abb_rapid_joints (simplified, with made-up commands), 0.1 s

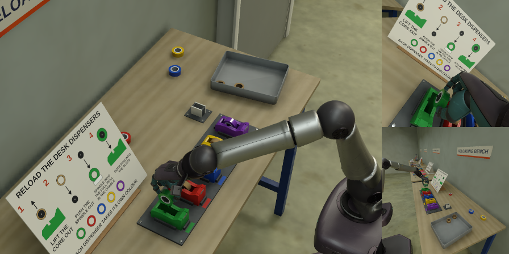R joints -43 28 -6 80 -28 45 54, 562 329 114, 0 0 -100, 100 0 0, 27, tips 15 17 124, 15 74 125, 7 45 63, -11 42 56, -22 41 51. Torso joints 565. Base. Camera -3 1179 1440, 35 -61 -72, -87 -50 0
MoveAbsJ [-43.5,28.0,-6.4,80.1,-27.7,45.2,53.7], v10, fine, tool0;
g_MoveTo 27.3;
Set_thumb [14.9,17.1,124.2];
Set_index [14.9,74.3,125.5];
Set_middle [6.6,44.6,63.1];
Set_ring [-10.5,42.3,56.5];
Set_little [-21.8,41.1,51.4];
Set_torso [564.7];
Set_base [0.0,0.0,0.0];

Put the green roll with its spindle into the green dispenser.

MoveAbsJ [-44.3,29.1,-6.9,81.5,-28.6,43.0,55.7], v150, fine, tool0;
g_MoveTo 11.7;
Set_thumb [15.1,29.7,122.6];
Set_index [16.3,61.5,123.4];
Set_middle [6.6,44.6,63.0];
Set_ring [-10.7,42.5,56.3];
Set_little [-21.3,41.1,51.2];
